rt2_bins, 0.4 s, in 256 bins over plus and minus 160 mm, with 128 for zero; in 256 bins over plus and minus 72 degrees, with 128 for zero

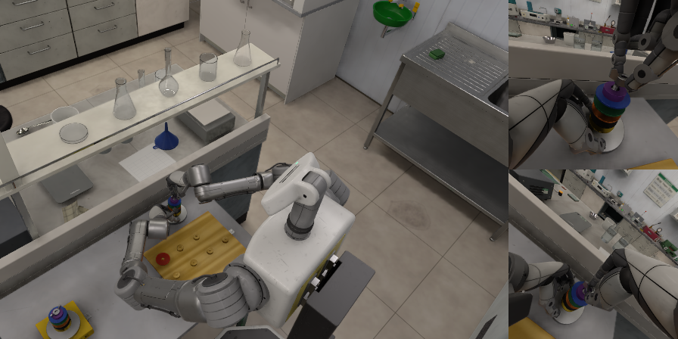R 638 -134 131, 1 0 -100, 100 0 1, 5, tips 16 36 134, 16 68 136, 7 47 72, -11 45 64. L 643 -113 18, -6 -68 -73, -100 2 6, 37, tips 12 -10 133, 18 -80 134, 7 -47 77, -11 -43 69. Camera -155 612 1523, 35 -58 -74, -77 -63 13

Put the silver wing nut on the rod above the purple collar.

0 130 130 122 128 128 123 255 128 128 128 128 128 128 128 128 128 128 128 128 128 128 128 128 128 128 169 128 128 128 127 127 128 128 128 129 128 128 129
